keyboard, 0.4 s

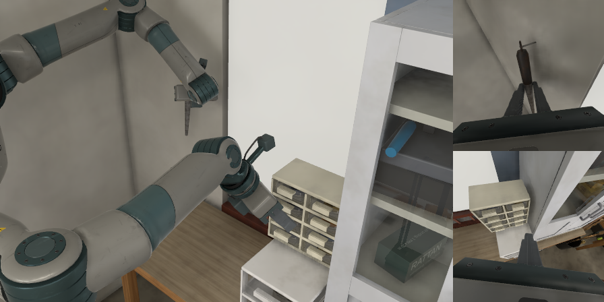R 131 628 746, 57 78 26, 41 0 -91, 0. L -125 652 1431, -24 48 85, 97 9 22, 24. Camera 1806, 0 52 86, 100 0 0

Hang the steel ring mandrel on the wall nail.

L> d6 f6 w6 x24
